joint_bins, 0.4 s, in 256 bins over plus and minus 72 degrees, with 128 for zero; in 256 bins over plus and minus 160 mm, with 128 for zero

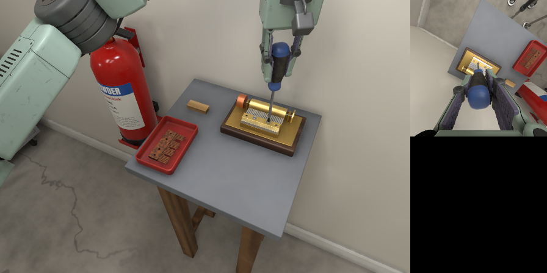R joints 20 108 75 68 78 109 81, 548 -489 220, 1 -1 -100, -11 99 -1, 28. Torso joints 616. Base. Camera 116 -397 547, 62 8 -78, 7 -100 -5

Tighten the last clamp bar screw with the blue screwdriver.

128 130 130 126 126 128 205 0 128 128 128 128
